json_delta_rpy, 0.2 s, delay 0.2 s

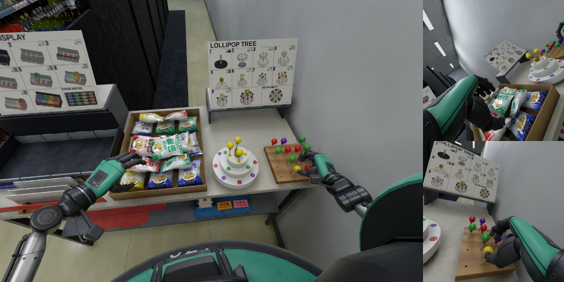R 353 -432 94, 49 15 -86, 79 -50 36, 35, tips 15 22 125, 24 72 125, 6 72 125, -10 40 66, -22 39 60. L 388 161 187, 43 -36 -82, -62 54 -57, 64, tips 15 -7 124, 21 -86 125, 4 -86 125, -12 -87 121, -27 -89 109. Base. Camera 77 -16 676, 62 -13 -77, -21 -98 0

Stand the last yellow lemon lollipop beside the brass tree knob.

{"right": {"position": {"x": -0.1, "y": -0.1, "z": -3.7}}}
